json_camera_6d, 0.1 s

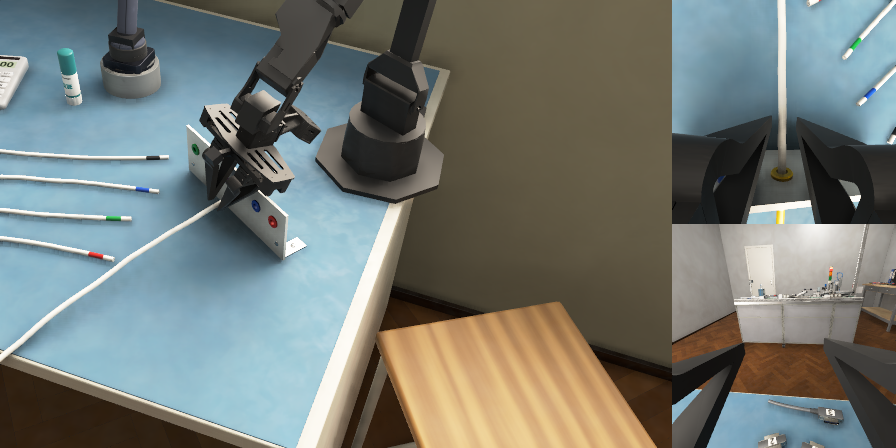R -874 -335 795, -19 71 -67, -97 -22 4, 66. L -158 -35 896, -44 69 57, -63 -69 35, 21. Camera 1407, 10 -72 -68
{"right": {"position": [-0.874, -0.335, 0.795], "rotation": [0.120, -0.665, -0.737, -0.974, -0.221, 0.042], "gripper": 0.066}, "left": {"position": [-0.158, -0.035, 0.896], "rotation": [-0.635, 0.204, -0.745, -0.633, -0.691, 0.350], "gripper": 0.021}}

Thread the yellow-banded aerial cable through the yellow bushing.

{"right": {"position": [-0.874, -0.335, 0.795], "rotation": [0.120, -0.667, -0.736, -0.974, -0.222, 0.043], "gripper": 0.066}, "left": {"position": [-0.158, -0.035, 0.896], "rotation": [-0.635, 0.204, -0.745, -0.633, -0.691, 0.350], "gripper": 0.026}}
